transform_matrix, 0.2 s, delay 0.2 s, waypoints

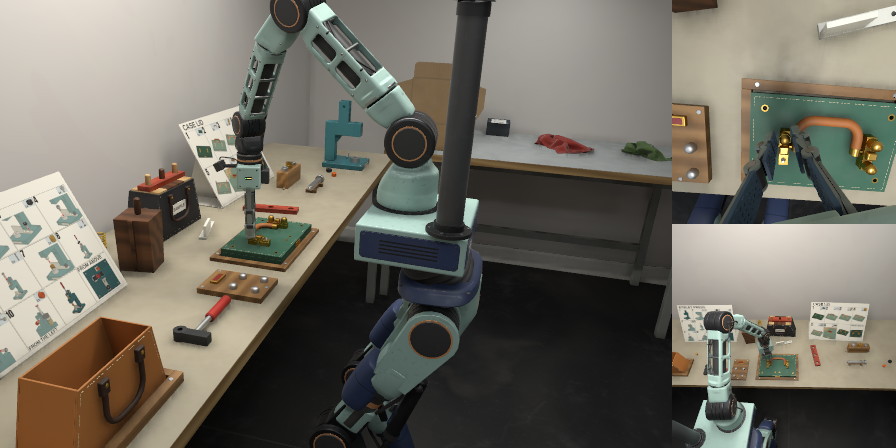R 461 -109 74, 0 0 -100, 38 -93 0, 24. Base. Camera -178 1207 638, 27 -90 -35, -95 -30 4
matrix: 0.926 0.378 -0.002 0.461 0.378 -0.926 0.002 -0.109 -0.001 -0.003 -1.000 0.074; gripper: 0.024
base: 0.000 0.000 0.000

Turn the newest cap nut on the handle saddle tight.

matrix: 0.917 0.398 -0.002 0.461 0.398 -0.917 0.002 -0.109 -0.001 -0.003 -1.000 0.071
